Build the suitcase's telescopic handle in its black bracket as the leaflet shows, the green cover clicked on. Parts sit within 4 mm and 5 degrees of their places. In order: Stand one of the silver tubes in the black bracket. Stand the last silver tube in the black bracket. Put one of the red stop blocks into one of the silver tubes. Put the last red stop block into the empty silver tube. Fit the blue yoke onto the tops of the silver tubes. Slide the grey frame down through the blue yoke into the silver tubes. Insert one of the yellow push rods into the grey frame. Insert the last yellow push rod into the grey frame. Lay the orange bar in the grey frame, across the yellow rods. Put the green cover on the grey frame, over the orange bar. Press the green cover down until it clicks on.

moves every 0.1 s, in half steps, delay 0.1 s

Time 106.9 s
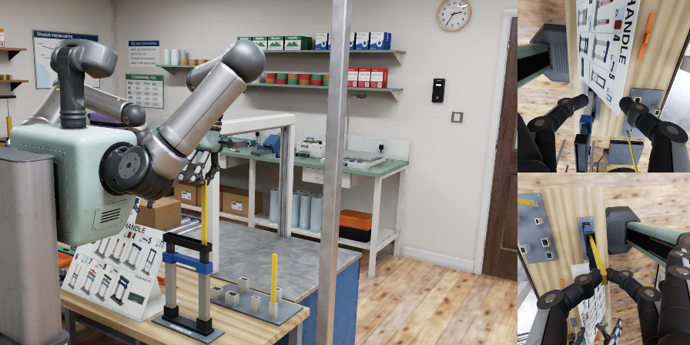C512 R462581610490598485445481419000t500491643i523584643m500507646r477578645e489497547 L405617661500600500557500582038t500529644i523397629m500474646r477398629e338521683

R498566498
R500572498
R498574498502500500500e524528524
R496572496e520526526
R496574496e520532530
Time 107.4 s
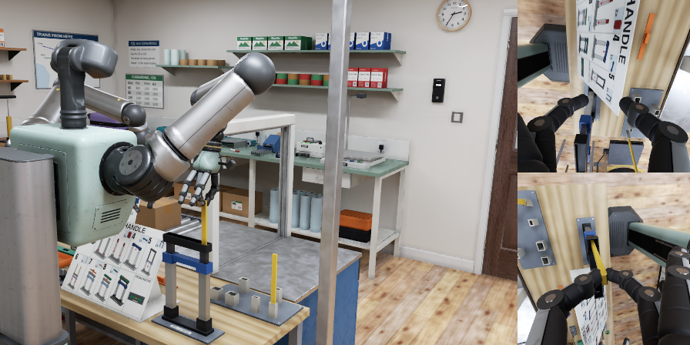C512 R462598610489598485445481419000t500491643i523584643m500507646r477578645e496504553 L405617661500600500557500582038t500529644i523397629m500474646r477398629e338521683

R498572498e517534532
R500572498e517534534
R498564498t500537473m500447441
R498550498e520538526
R498534498e521540516
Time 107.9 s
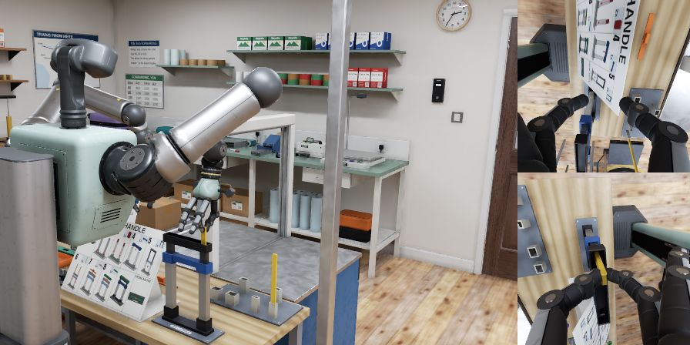C512 R462619610490598485444482419000t500491643i523584643m500507646r477578645e501513561 L405617661500600500557500582038t500529644i523397629m500474646r477398629e338521683

R498516498e513526509
hold
hold
hold
R498500498t500521489i500502499m500464476
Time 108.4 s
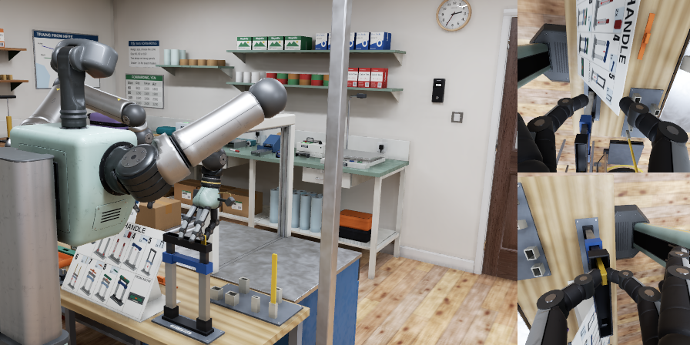C512 R462623610490598485444482419000t500491643i523584643m500507646r477578645e504518563 L405617661500600500557500582038t500529644i523397629m500474646r477398629e338521683

Rt500501500i500501500m500499500
Rt500499500m500500501
Rm500500499
Rt500500499i500499500m500499499
Rt500500499i500501500m500500499r500502499
Rt500495500i500503498m500505499r500506497
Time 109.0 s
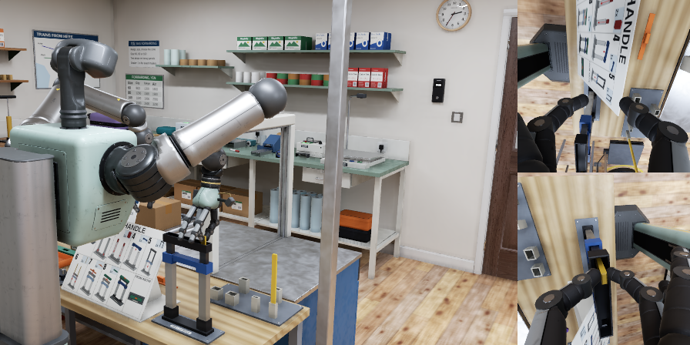C512 R462623610490598485444482419004t500488644i523584643m500510647r477578645e504518563 L405617661500600500557500582038t500529644i523397629m500474646r477398629e338521683

Rt500491500i500511493m500509499r500513493
Rt500490501i500511492r500514492
Rt500495501i500510493m500505500r500513492
Rt500499501i500505496m500501501r500511493
R498500498t500502501i500505496r500509493
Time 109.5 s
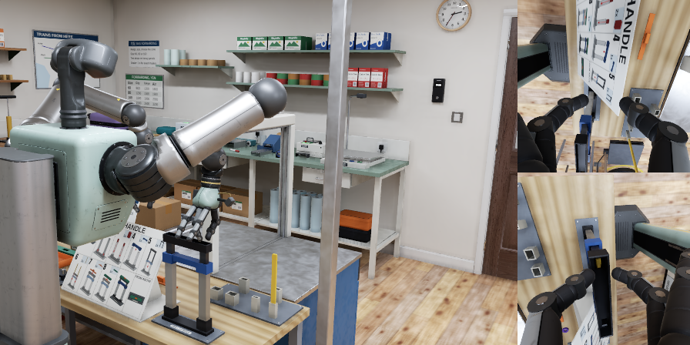C512 R462623610490598485444482419021t500479644i523594637m500518646r477592637e504518563 L405617661500600500557500582038t500529644i523397629m500474646r477398629e338521683

R500494498i500504497r500506495
R500484500t500501500i500504497r500504497
R509478507t500496500i500504497m500504500
R525484512i500504496
R546492522
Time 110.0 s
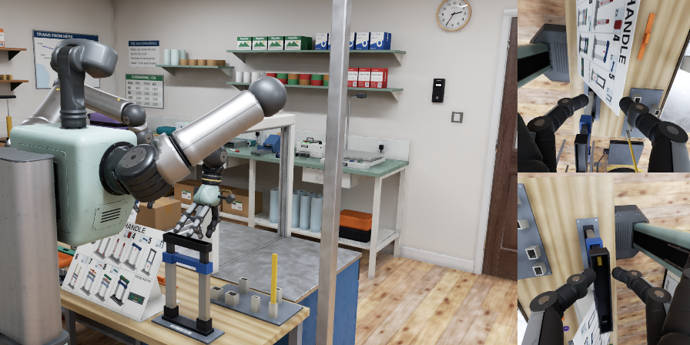C512 R463621611490598485444482419020t500480645i523599633m500518647r477602629e503517562 L405617661500600500557500582038t500529644i523397629m500474646r477398629e338521683

R567496534502500500500i500503497
R583500543504500498500
R590504546e509522515
R592506546502502496500
R590508546
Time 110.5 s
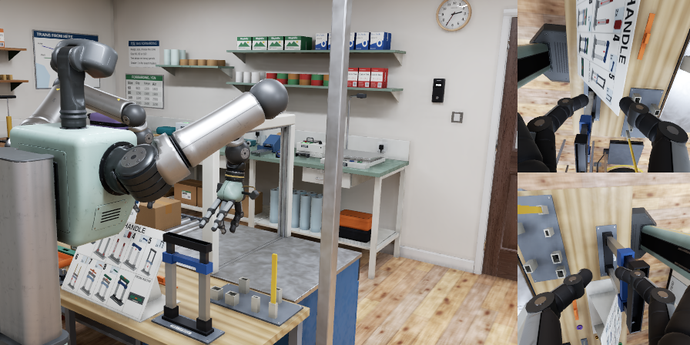C512 R482620620490599486444483419027t500477645i523602629m500522647r477602629e505519563 L405617661500600500557500582038t500529644i523397629m500474646r477398629e338521683

R590512546504500496500
R588516546
R586524546504500496500
R577532541e500544546
R560538531
